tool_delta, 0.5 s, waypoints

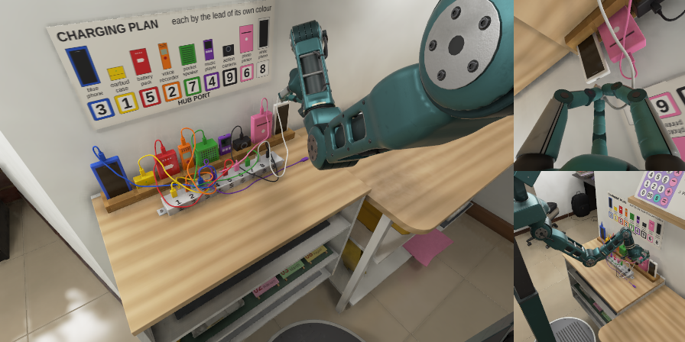R 108 393 787, -26 71 65, -76 -57 32, 3, tips 0 -4 148, 11 6 152, -11 7 152. Base. Camera 592, 1 67 74, 100 -1 0

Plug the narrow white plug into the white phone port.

R469527538511522547510t500513491i474484480m526484480 B500500500
